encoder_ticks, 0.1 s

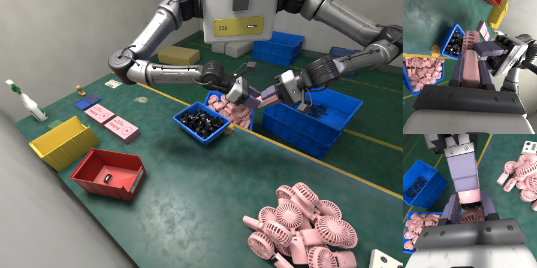R joints 68 35 -85 118 76 -34 -7, 430 38 1021, 7 84 -54, 100 -8 0, 42. L joints 61 50 -73 117 106 -48 46, 433 79 1027, -8 -82 -57, -5 -57 82, 25. Torso joints 383. Base. Camera 982 -90 1437, -68 -9 -73, -5 100 -8
2818,2449,1076,3387,2908,1664,1973,42,2743,2612,1213,3376,3256,1505,2566,25,383,0,0,2048

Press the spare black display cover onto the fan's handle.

2817,2449,1076,3390,2904,1663,1979,32,2742,2615,1212,3379,3254,1505,2568,0,383,-4,3,2044
